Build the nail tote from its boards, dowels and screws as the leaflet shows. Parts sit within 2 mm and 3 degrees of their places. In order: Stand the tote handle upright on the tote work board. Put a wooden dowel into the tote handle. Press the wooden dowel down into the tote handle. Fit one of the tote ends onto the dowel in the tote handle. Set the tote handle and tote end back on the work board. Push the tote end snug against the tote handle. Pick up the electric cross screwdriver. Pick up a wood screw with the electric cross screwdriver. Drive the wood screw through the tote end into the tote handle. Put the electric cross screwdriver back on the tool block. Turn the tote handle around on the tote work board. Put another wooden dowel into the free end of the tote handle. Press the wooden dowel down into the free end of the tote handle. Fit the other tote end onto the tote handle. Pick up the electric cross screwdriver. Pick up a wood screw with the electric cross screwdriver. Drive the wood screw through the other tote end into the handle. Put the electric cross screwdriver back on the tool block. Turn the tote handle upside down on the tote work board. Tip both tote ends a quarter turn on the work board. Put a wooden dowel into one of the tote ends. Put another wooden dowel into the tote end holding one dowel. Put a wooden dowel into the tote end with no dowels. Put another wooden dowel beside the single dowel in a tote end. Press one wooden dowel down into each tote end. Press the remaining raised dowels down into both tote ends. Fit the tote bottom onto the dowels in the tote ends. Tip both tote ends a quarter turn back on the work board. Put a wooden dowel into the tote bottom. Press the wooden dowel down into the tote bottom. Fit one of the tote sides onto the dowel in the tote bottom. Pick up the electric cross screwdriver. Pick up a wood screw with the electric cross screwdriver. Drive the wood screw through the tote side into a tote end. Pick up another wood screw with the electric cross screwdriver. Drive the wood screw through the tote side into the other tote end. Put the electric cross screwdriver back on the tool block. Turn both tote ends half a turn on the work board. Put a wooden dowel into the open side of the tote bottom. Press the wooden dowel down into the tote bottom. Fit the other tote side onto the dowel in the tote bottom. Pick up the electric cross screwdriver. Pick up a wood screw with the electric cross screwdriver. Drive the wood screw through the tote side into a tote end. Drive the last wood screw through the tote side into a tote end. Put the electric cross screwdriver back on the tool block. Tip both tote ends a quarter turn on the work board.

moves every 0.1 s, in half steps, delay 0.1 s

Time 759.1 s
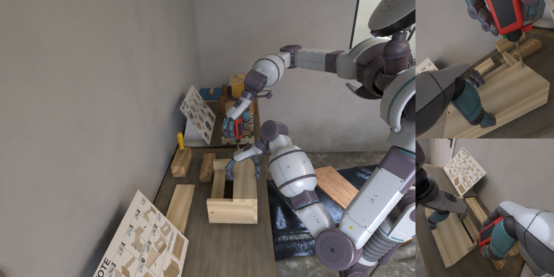C529 R522648523499600500410499456035t508529651i531580654m507588655e609593632 L525681487499600498599501490088t521496653i530388655m506387654e586681390

hold
hold
hold
hold
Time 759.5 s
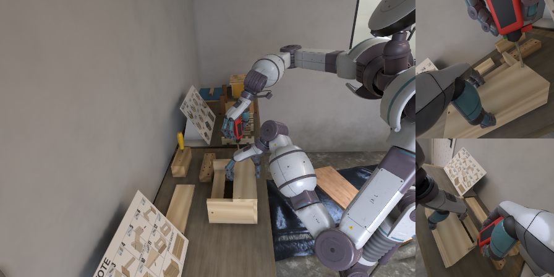C529 R522648523499600500410499456035t508529651i531580654m507588655e609594632 L525681487499600498599501490088t521496653i530388655m506387654e586681390

hold
hold
R502528504
hold
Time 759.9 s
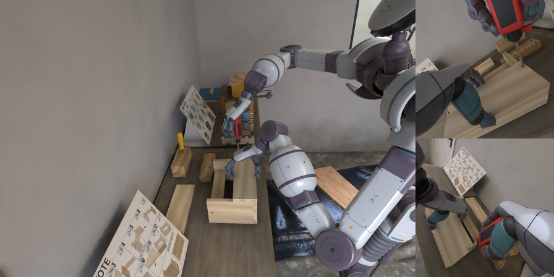C529 R522648523499600500410499456034t508529651i531579653m507588655e609594632 L525681487499600498599501490088t521496653i530388655m506387654e586681390

hold
R499528504
hold
hold
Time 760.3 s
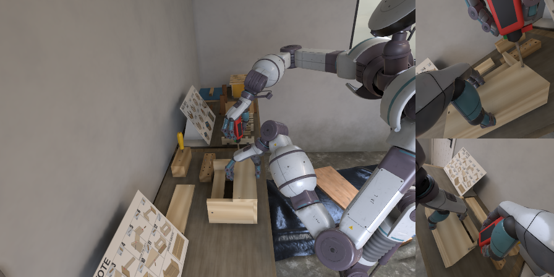C529 R522648523499600500410499456034t507529651i531579653m507588655e609594632 L525681487499600498599501490088t521496653i530388655m506387654e586681390

hold
hold
hold
hold
